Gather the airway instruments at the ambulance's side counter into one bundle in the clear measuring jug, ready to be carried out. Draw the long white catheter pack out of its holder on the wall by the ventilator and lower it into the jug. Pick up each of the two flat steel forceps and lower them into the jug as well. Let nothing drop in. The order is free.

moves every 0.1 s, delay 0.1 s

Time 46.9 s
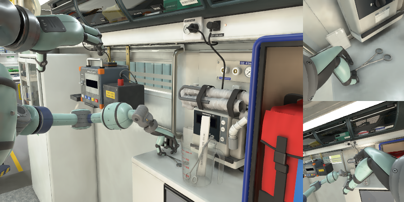C511 R457501379486553584582459540096t515488623i521606624m504606625r487607622e434563305 L517610500510598481411500454012t517473607i518436608m507456565r490458557e412577533

L499484499
L498481499
L496478499501501500500
L494475498503501502500
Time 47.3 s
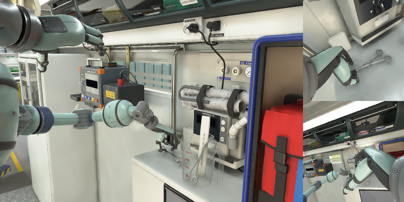C511 R457501379486553584582459540096t515488623i521606624m504606625r487607622e434563305 L518604499510598482411500454012t517473607i517436608m507455563r490457556e414576532

L494469497504502502500
L493465496506502503500
L491462495507503503500
L491462494507503503500
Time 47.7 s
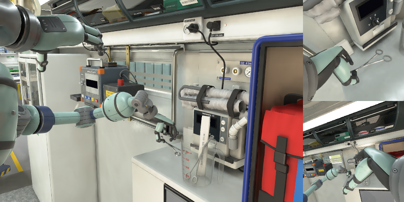C511 R457501379486553584582459540096t515488623i521606624m504606625r487607622e434563305 L516593498506599487410500457012t517473607i517436608m507455563r490457556e418573531

L492462493507505503500
L493463492508507503500
L495464490509509502500
L497466488509512501500
